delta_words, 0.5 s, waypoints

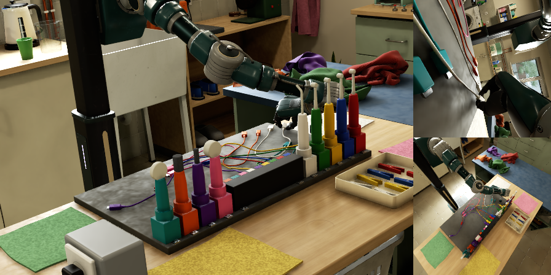R 187 674 1909, -10 75 65, -93 -30 21, 1, tips 15 36 124, 16 60 125, 7 45 63, -10 43 56, -22 42 51. Base. Camera 710, -3 34 94, 100 8 0

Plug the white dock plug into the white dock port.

R left 10 up 42 away 4 tipnear 5 cw 3 tipright 7 close 1t502512496i502489496m500500500r500500500l500500501 B500500500
